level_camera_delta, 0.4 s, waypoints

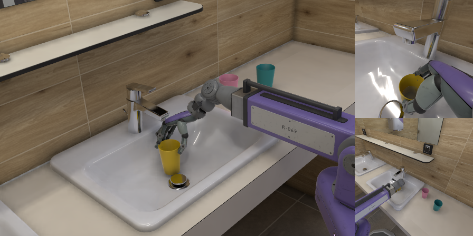R -68 774 1206, -23 87 -44, -89 0 45, 64, tips 15 11 122, 21 91 122, 4 88 123, -12 87 120, -28 87 105. Camera 1662, -3 48 87, 100 6 0

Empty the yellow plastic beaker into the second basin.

R539464538520504489485t503540488i499477501m501481497r500495500l500496501
